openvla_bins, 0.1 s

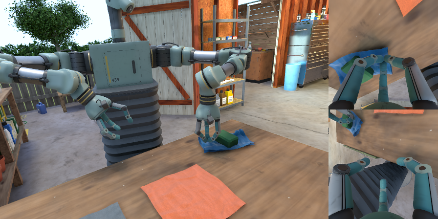R -163 69 723, 64 68 36, -74 67 6, 70, tips 0 -43 147, 38 22 147, -37 21 147. L 172 116 763, 7 94 32, -92 19 -35, 3, tips 0 11 145, 7 -4 144, -8 -5 144. Camera 428, -8 -94 -33

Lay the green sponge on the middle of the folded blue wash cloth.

128 128 128 128 128 128 125 128 128 128 128 128 128 128 128 128 128 132 130 128 128 128 15 128 131 130 132 126 131 124 126 130
